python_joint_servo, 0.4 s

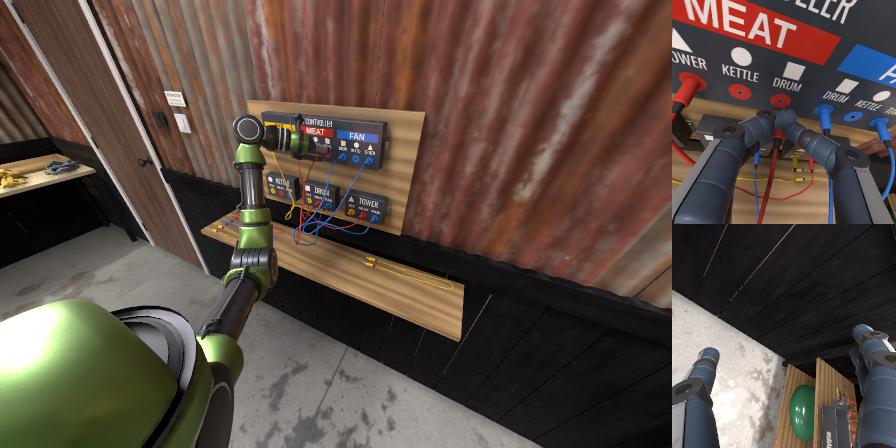R joints 6 -40 132 18 -63 27, 383 -244 738, 85 -24 -47, 23 -63 74, 126, tips 0 -75 146, 12 74 147, -12 74 147. L joints 33 64 88 76 -98 91, 736 418 1287, 86 -14 -49, -3 -97 22, 0, tips 0 7 142, 12 3 142, -12 -13 147. Torso joints 491. Base. Head 27 34. Camera 111 42 1515, 73 38 -57, 46 -89 0
right.servo_j([0.108, -0.706, 2.305, 0.310, -1.098, 0.475])
right.gripper.move(0.126)
right.move_thumb(0.000, -0.075, 0.146)
right.move_index(0.012, 0.074, 0.147)
right.move_middle(-0.012, 0.074, 0.147)
left.servo_j([0.568, 1.109, 1.533, 1.330, -1.706, 1.590])
left.gripper.move(0.000)
left.move_thumb(0.000, 0.007, 0.142)
left.move_index(0.012, 0.003, 0.142)
left.move_middle(-0.012, -0.013, 0.147)
torso.move(0.491)
base.move(0.000, 0.000, 0.000)
head.move(0.478, 0.600)

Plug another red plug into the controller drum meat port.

left.servo_j([0.542, 1.093, 1.593, 1.220, -1.673, 1.665])
left.move_thumb(0.000, -0.016, 0.128)
left.move_index(0.012, 0.014, 0.134)
left.move_middle(-0.012, 0.014, 0.134)
